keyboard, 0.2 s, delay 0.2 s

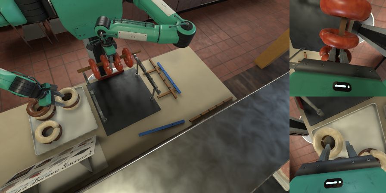R -413 737 357, 31 93 17, 30 7 -95, 50. L -153 632 578, 2 100 1, -48 0 88, 13. Base. Camera 864, 6 88 48, 100 -7 0

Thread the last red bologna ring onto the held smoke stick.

L> f1 x13
